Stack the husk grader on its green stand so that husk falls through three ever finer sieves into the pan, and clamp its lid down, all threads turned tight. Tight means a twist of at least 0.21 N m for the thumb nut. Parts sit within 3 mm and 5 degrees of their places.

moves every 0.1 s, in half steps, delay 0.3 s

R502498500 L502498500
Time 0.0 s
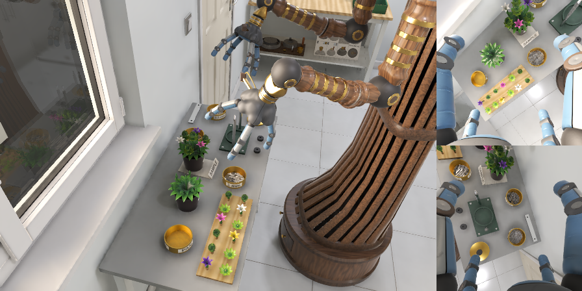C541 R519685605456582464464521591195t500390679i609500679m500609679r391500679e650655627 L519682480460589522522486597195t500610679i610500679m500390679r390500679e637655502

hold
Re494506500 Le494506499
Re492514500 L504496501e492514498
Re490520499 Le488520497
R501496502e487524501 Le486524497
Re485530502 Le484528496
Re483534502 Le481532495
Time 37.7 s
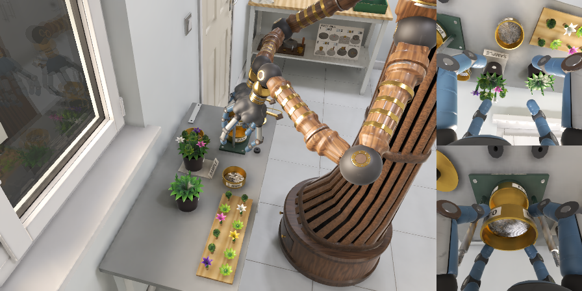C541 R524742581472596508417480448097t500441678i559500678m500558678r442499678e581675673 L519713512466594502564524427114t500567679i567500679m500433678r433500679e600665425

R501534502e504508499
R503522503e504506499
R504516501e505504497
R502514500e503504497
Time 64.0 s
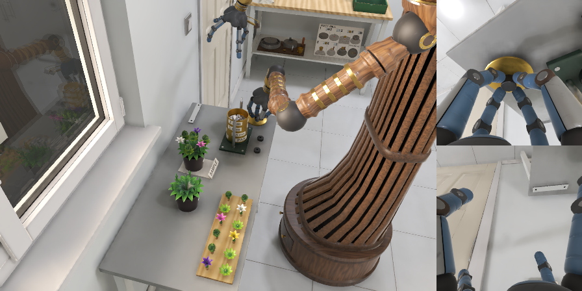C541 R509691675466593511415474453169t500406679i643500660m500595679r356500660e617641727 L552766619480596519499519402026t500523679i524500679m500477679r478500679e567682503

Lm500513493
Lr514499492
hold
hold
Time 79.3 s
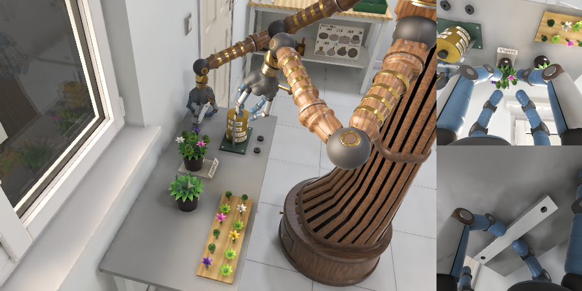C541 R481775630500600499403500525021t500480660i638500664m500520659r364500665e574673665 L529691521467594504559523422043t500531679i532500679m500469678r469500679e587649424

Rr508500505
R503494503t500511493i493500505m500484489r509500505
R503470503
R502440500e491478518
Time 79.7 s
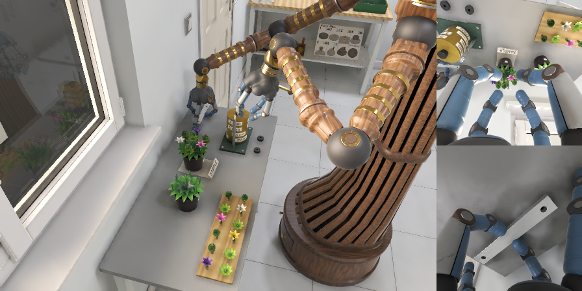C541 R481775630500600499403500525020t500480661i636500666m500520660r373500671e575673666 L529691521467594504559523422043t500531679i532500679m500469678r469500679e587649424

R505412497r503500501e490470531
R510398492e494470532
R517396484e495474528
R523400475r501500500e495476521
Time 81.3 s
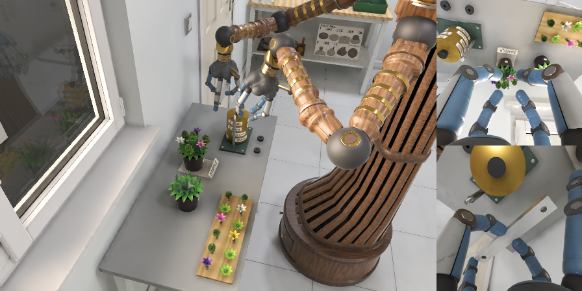C541 R508723600499600500403499524020t500480661i630500671m500520661r384500677e576668678 L529691521467594504559523422043t500531679i532500679m500469678r469500679e587649424

R541512459e484486490
R521520481e496500491
R510516494
hold
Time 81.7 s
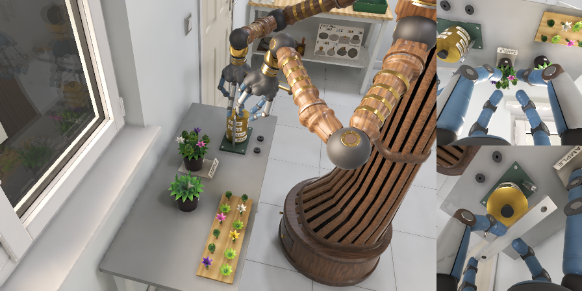C541 R523720583499600500403499524020t500480661i630500671m500520661r384500677e571662675 L529691521467594504559524422043t500531679i532500679m500469678r469500679e587649424

hold
hold
R502498500
R502502500501502502500
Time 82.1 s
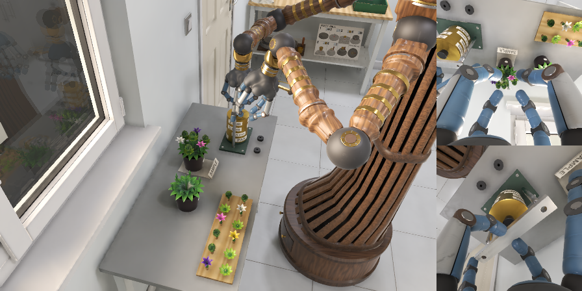C541 R524723581499600499403500524020t500480661i630500671m500520661r384500677e571663674 L529691521467594504559523422043t500531679i532500679m500469678r469500679e587649424

R502508500504504507500
R502510500504502507500
R501508502
R501508502501500502500
R501510502
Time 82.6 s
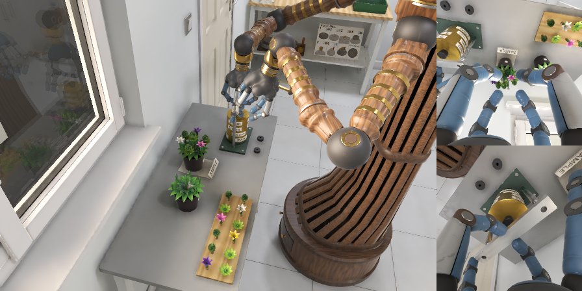C541 R524724581496600501403496525020t500480661i630500671m500520661r384500677e571664674 L529691521467594504559523422043t500531679i532500679m500469678r469500679e587649424

R501510502
R501510502
R501510502
R504508501
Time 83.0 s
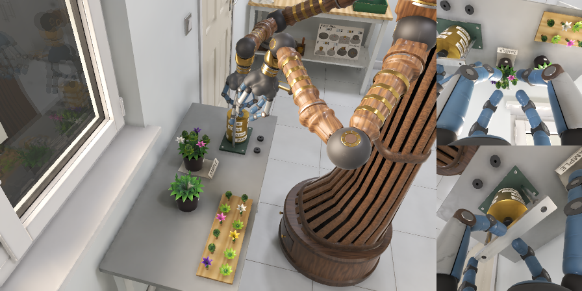C541 R524726581495600502403495525020t500480661i630500671m500520661r384500677e572665673 L529691521467594504559524422043t500531679i532500679m500469678r469500679e587649424

R504508501
R502510500
R501510502
R504508501
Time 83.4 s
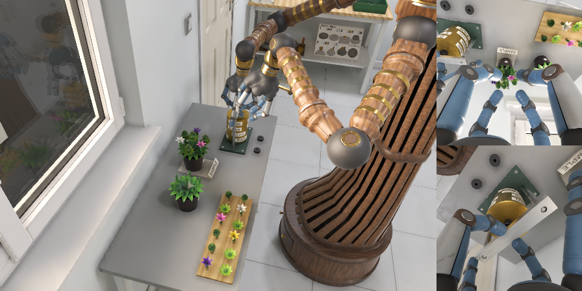C541 R524729581495600502403495525020t500480661i630500671m500520661r384500677e573666673 L529691521467594504559523422043t500531679i532500679m500469678r469500679e587649424

R504508501
R501506502
hold
hold
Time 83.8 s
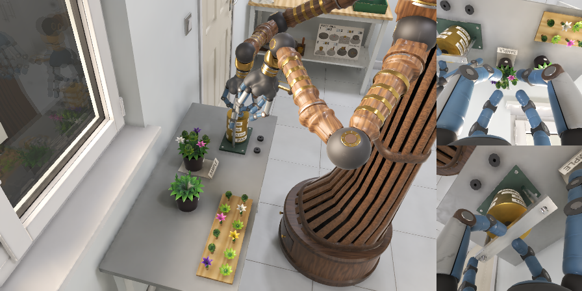C541 R524731581495600502403495525020t500480661i630500671m500520661r384500677e573667673 L529691521467594504559523422043t500531679i532500679m500469678r469500679e587649424

R501502502t500509494m499486491
Rt500504498m500494497
R501500502t500499500m500500501
R501496502m500501500e494492500 L505502505
R502474507t500498500m500502500e491484504 L512520519499502498500
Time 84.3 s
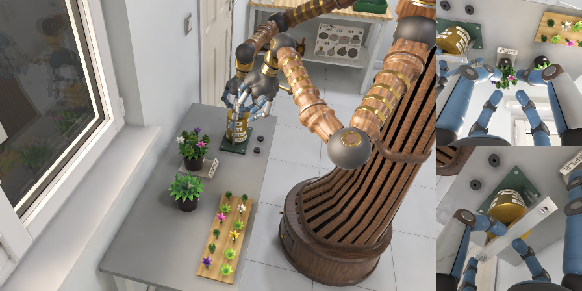C541 R524731581495600502403495525020t500480661i630500671m500520661r384500677e573667673 L529691521467594504559524422043t500531679i532500679m500469678r469500679e587649424

R501450513t500498499m500502499e489478510 L518540535500502494500
R498434532501494502500t500495500i504500497m500504500r493500497e490466522 L524560550499504489500
R495428552505486503500t500495501i509500493m500504501r484500491e493456537 L530572559499506489500
R490434572507478504500i509500493m500504501r483500490e498452547 L531576564499506489500
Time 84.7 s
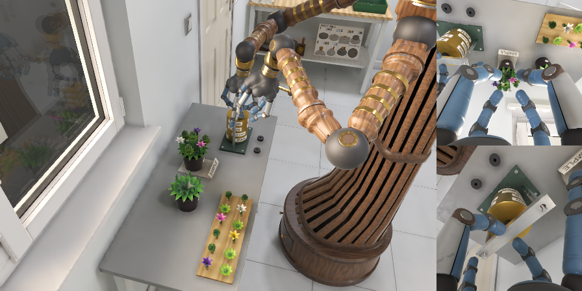C541 R524726582495600502403494525025t500478661i630500671m500522661r384500677e572664674 L530695525470595504558522422043t500531679i532500679m500469678r469500679e585651427

R489446584509472504500t500498501i511500491m500503501r484500489e508452558 L531578564499504487500
R488458594509472504500i508500493r488500492e519454565 L531576564499504487500
R487466598509476504500i506500495r491500494e526458567 L532578562499506489500
R487472598509476504500r493500495e533460566 L531580557499506489500
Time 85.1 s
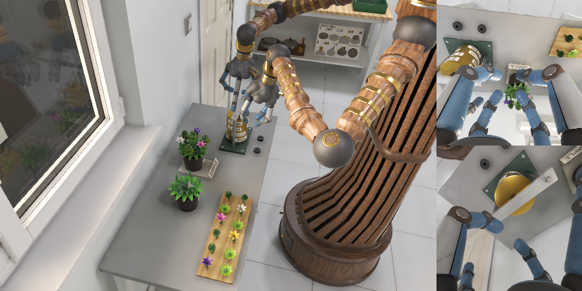C541 R522714594491599506401490513034t500473662i638500664m500526662r369500668e572657682 L536710536477597504557516420043t500531679i532500679m500469678r469500679e582658434

R487474598509474506500r495500496e539460566 L528582553499504489500
R485476597507474506500e545464565 L524586550499504489500
R487476598507474506500e550464564 L522590545497506489500
R487478600506478508500i500500499e555466561 L516590533497506489500
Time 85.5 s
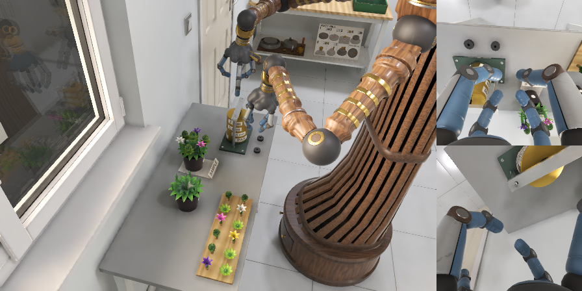C541 R518706618484598510402486489035t500472663i646500658m500528662r355500659e581646701 L543730550487599503555509417043t500531679i532500679m500469678r469500679e577669448

R485480599506480508500e557468558 L513584522499506487500
R488488596506476508500i501500499e562472555 L508566510501504490500
R489494592506472510500e566478550 L503546503500502494500
R491506574506472510500e562490541 L502522500
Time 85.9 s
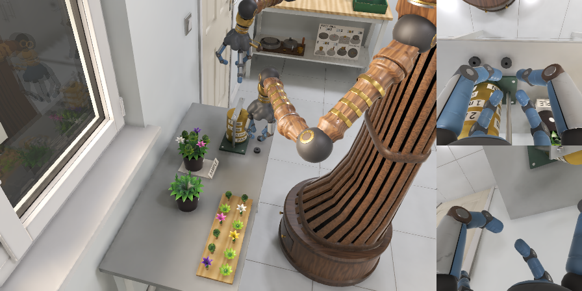C541 R515702640478597511406482471035t500472663i645500658m500528662r354500657e594638715 L547750558497600500552502415043t500531679i532500679m500469678r469500679e576676457

R495516552504474509500e551500527
R499520527504478509500e535502517
R500518508502486507500e519508507
R502510499501494504500
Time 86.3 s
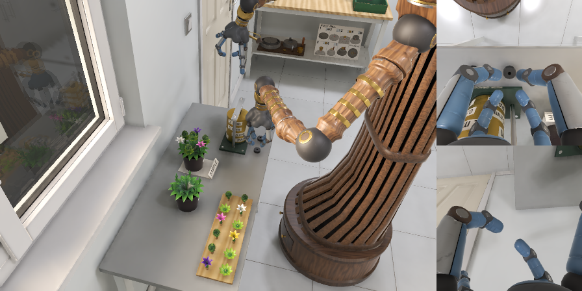C541 R512702656470595509415478453036t500472663i646500657m500528662r354500657e605635723 L547757559500600500551500414043t500531679i532500679m500469678r469500679e577678459

R501502496500498502500
R502498499 L502500499
hold
hold
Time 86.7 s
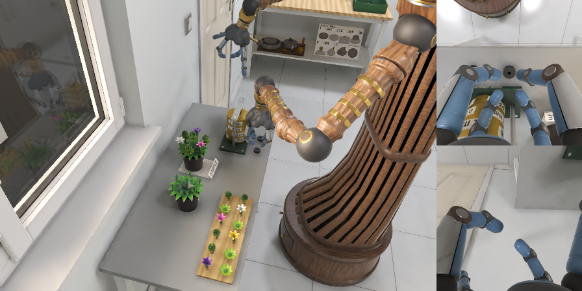C541 R512706658466594507421475445036t500472663i646500657m500528662r354500657e611636726 L547757559500600500551500414043t500531679i532500679m500469678r469500679e577677459

hold
R503498497 L501498496
R501498494
hold
hold
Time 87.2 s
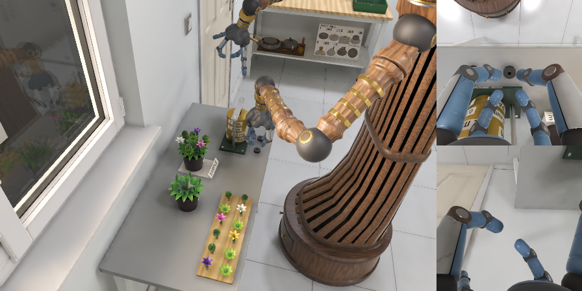C541 R512706658466594507421475445036t500472663i646500657m500528662r354500657e611636726 L547757559500600500551500414043t500531679i532500679m500469678r469500679e577678459

hold
L502522499
L502546499500502500500
L502552499
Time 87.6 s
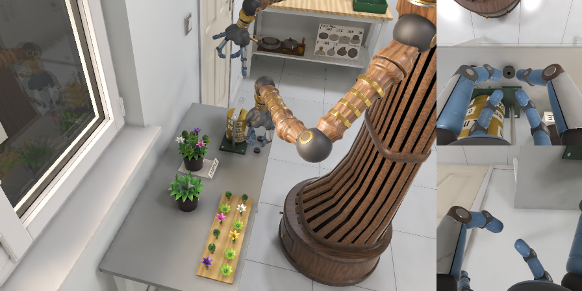C541 R512706658466594507421475445036t500472663i646500657m500528662r354500657e611636726 L547757559500600500551500414043t500531679i532500679m500469678r469500679e577677459

L502546499
L502536499
L502526499
L502512499
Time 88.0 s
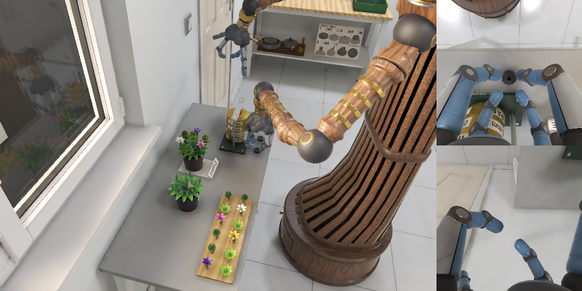C541 R512706658466594507421475445036t500472663i646500657m500528662r354500657e611636726 L547766559500600500551500414043t500531679i532500679m500469678r469500679e579681461

hold
hold
Lt500498500i498500500m500502500r502500500
Lt500492500i492500500m500507500r508500500
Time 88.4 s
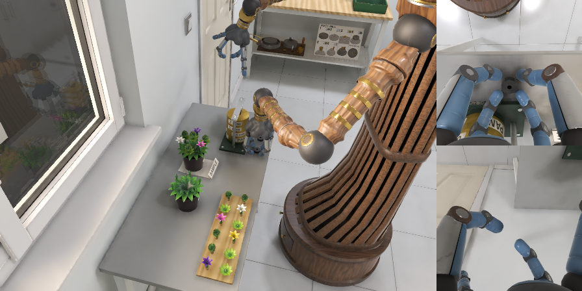C541 R512706658466594507421475445036t500472663i646500657m500528662r354500657e611636726 L548771559500600500551500414043t500531679i532500679m500469678r469500679e580682461

Lt500489500i489500500m500511500r511500500
Lt500497500i497500500m500502500r502500500
Lt500497498i494500497m500506497r506500497
Lt500493495i489500493m500512493r512500493
Lt500489494i484500491m500517491r517500491
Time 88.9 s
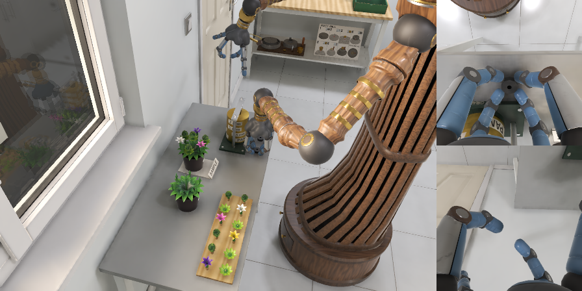C541 R512706658466594507421475445036t500472663i646500657m500528662r354500657e611636726 L548771559500600500551500414028t500523679i524500679m500475679r476500679e580682461

hold
Li486500493
Li486499493m500514493
hold
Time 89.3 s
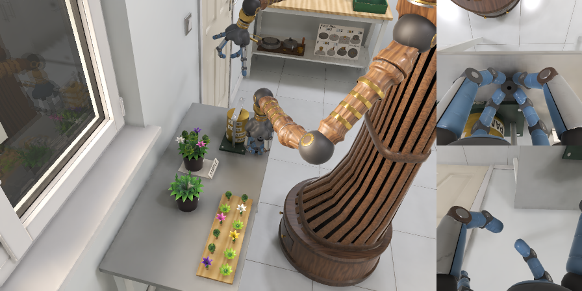C541 R512706658466594507421475445036t500472663i646500657m500528662r354500657e611636726 L548771559500600500551500414025t500522677i523500677m500477677r477500678e580682461

L500494498
L500472498
L502446499
L500422498e478474490
L498408500e471468491
L494402500e470466496
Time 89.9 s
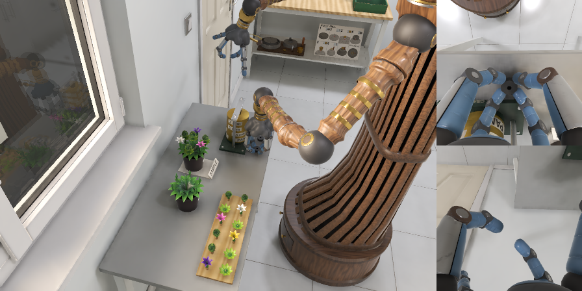C541 R512706658466594507421475445036t500472663i646500657m500528662r354500657e611636726 L547767559500600500551500414025t500522677i523500677m500477677r477500678e579680460

L487400501e469466500
L479402501e466464504
L472404503e463462509
L462408505e459458514
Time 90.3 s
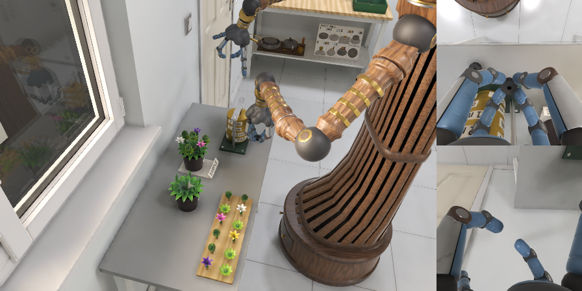C541 R512706658466594507421475445036t500472663i646500657m500528662r354500657e611636726 L547750559500600500551500414025t500522677i523500677m500477677r477500678e575675458

L453412507e458458518
L444420510e457456522
L435428510e457454524
L433440510e460456527
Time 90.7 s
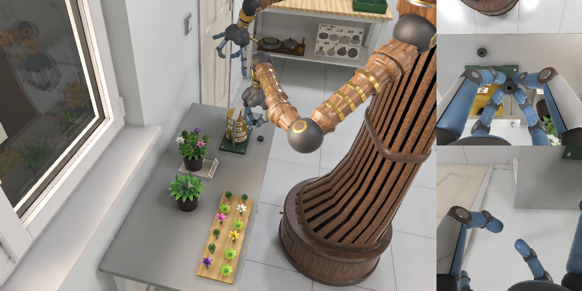C541 R512706658466594507421475445036t500472663i646500657m500528662r354500657e611636726 L539726560500600500551500414025t500522677i523500677m500477677r477500678e565665460

L435456510
L455486507
L477514500
L494516499
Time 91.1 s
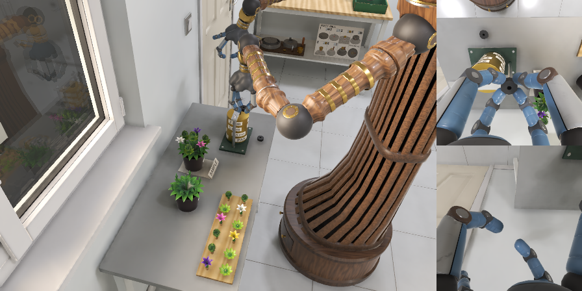C541 R512706658466594507421475445036t500472663i646500657m500528662r354500657e611636726 L525712563500600500551500414025t500522677i523500677m500477677r477500678e557655466

Li487500494m501515493r515501492
hold
hold
R502498499 L503520497
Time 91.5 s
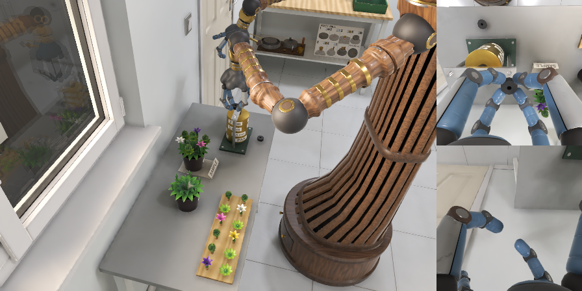C541 R512706658466594507421475445036t500472663i646500657m500528662r354500657e611636726 L520714564500600500551500414025t500522677i523500677m500477677r477500678e557656467

L503540497
L503538497
L503524497
L502514499
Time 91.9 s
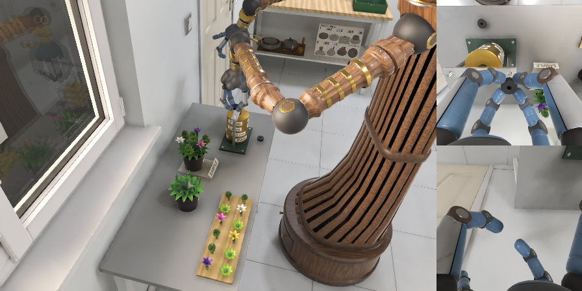C541 R512706658466594507421475445036t500472663i646500657m500528662r354500657e611636726 L520717564500600500551500414025t500522677i523501678m500477678r477501677e558658467

L502512499
L502510499
L502508499
L503504497
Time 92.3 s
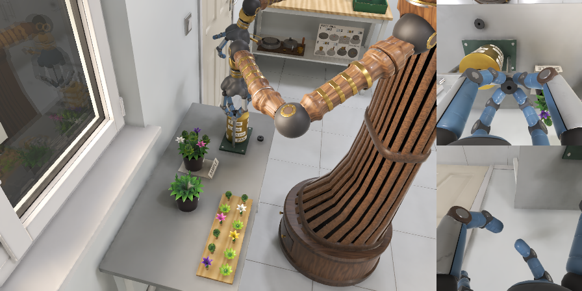C541 R512706658466594507421475445036t500472663i646500657m500528662r354500657e611636726 L520722563500600500551500414025t500522677i523501678m500477678r477501677e559660467

L503502497
Le496494501
hold
hold
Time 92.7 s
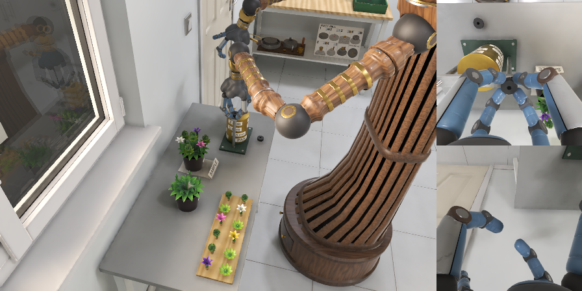C541 R512706658466594507421475445036t500472663i646500657m500528662r354500657e611636726 L520724563500600500551500414025t500522677i523501677m500477678r477500677e560661467

L502500499500542500500
L502502499500584500500
L502502499500600500500e479454495
L503500497500602500500
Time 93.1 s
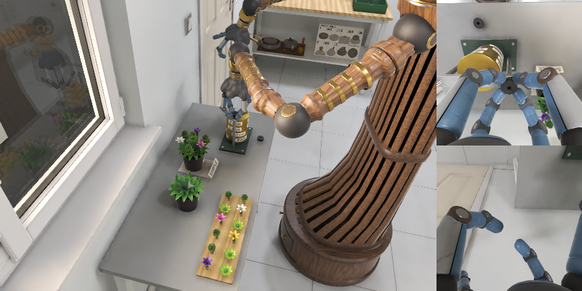C541 R512706658466594507421475445036t500472663i646500657m500528662r354500657e611636726 L520724564500600500547500412025t500522677i523501677m500477678r477501677e558659466

L502502499500602500500
L502502499500602500500
L503500497500600500500e482458499
L502500499500598500500
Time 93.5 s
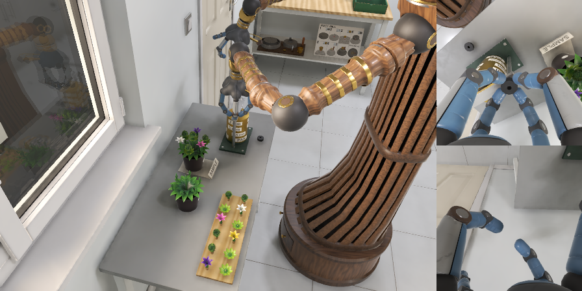C541 R512706658466594507421475445036t500472663i646500657m500528662r354500657e611636726 L520724564500600500475500403025t500522677i522500677m500477678r477501677e555649465

L502502499500596500500
L503502497500596500500e487464503
L503500497500596500500i487499493m501515492r514501493
L502502499500596500500
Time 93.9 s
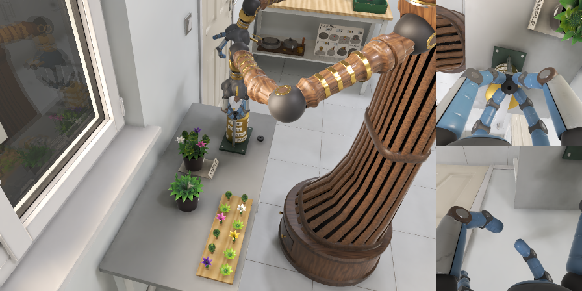C541 R512706658466594507421475445036t500472663i646500657m500528662r354500657e611636726 L520724564500600500416500447025t500523677i523501677m500478678r477501677e551641465

L502500499500596500500
L503500497502596500500e490472506
L502502499500596500500t500492496i490500495m501512494r512501495
L502500499500596500500t500497498i496500498m500505498r505500498
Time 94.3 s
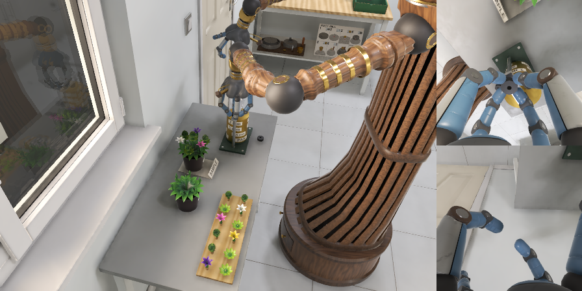C541 R512706658466594507421475445036t500472663i646500657m500528662r354500657e611636726 L520724564500600500401500516025t500523677i523500677m500478677r477501677e549634465

L502500499500596498500t500501500i501500500m500499500r499500500
L503502497500568500500t500501500i501500500m500499500e495484505
L502502499502528500500t500502500i501500500m500498500r498500500
L502500499i501500500
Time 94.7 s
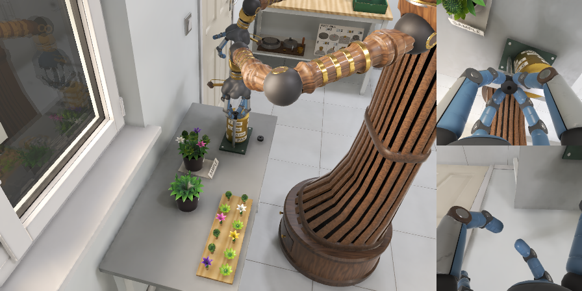C541 R512706658466594507421475445036t500472663i646500657m500528662r354500657e611636726 L520724564500600500431500572026t500523677i523500677m500477678r477501678e547629466

Li501500500
hold
L501496496500496500500
L501494496500488500500
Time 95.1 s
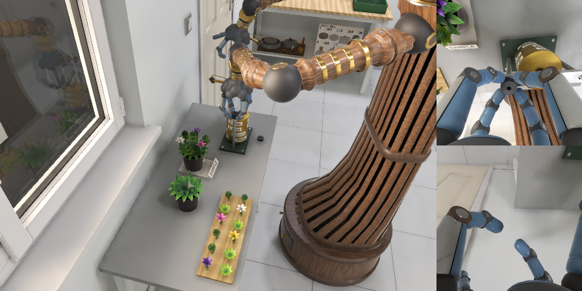C541 R512706658466594507421475445036t500472663i646500657m500528662r354500657e611636726 L520724564500600500456500590031t500526678i525500678m499475678r475501678e547627466

L502494499500462500500m500499500
L502498499500428500500e504520501
L502498499500410500500r499500500
L502498499500404500500i501500500e506526501
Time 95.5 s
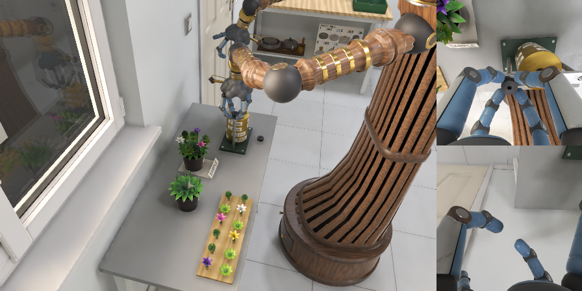C541 R512706658466594507421475445036t500472663i646500657m500528662r354500657e611636726 L520723563500600500449500586031t500526678i525500678m499475678r475501678e547628465

L502500499500404500500t500502500i502500500m500499500r498499500
L500500498500406500500
L502500499500406500500t500502501m500498501e507530504
L503498497498404500500i501500501r499500501
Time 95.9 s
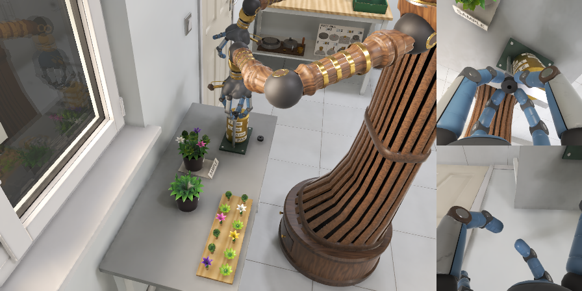C541 R512706658466594507421475445036t500472663i646500657m500528662r354500657e611636726 L520723564500600500406500535032t500526678i526500678m499474678r474501678e549633465

L502498499500404500500t500501501r499500501
L502500499500404500500e509534504
L502500499500402500500
L503500497500400500500
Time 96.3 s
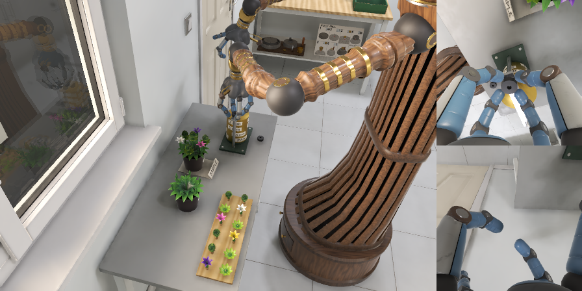C541 R512706658466594507421475445036t500472663i646500657m500528662r354500657e611636726 L520723564500600500404500472036t500528678i528500678m499472679r472500678e551638464

L500498498500400500500e513536507
L502498499498400500500
L502498499498400500500
L502500499500402500500i501500500e516540510
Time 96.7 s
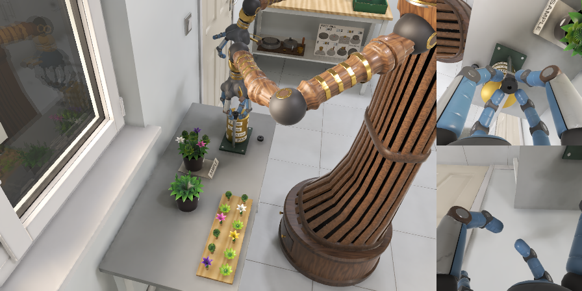C541 R512706658466594507421475445036t500472663i646500657m500528662r354500657e611636726 L520723563500600501448501414037t500529679i528500679m499472679r472500679e554647464

L502500499500402502500
L502500499500400502500
L502500499500400500500e519544515
L503498497500400500500
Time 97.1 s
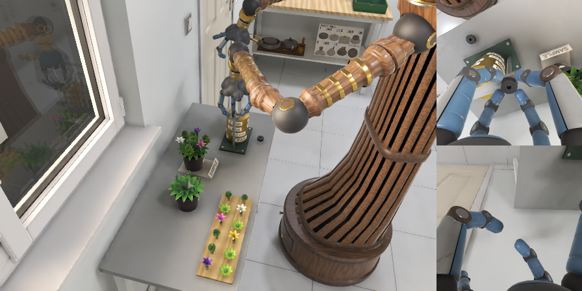C541 R512706658466594507421475445036t500472663i646500657m500528662r354500657e611636726 L520723563500600500531500405037t500529679i529500679m499472679r472500679e558657466

L502498499500398500500e520544519
L502500499500396500500
L500500498500396500500e523544524
L502500499500396502500
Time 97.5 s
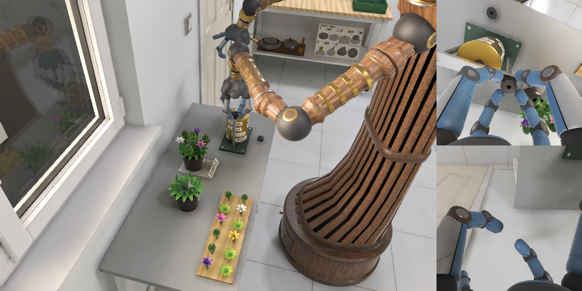C541 R512706658466594507421475445036t500472663i646500657m500528662r354500657e611636726 L520723563500600500583500444037t500529679i529500679m499472679r472500679e562665468

L502500499498394501500
L502500499500394500500e525542533
L502498499500396500500
L503498497500396502500
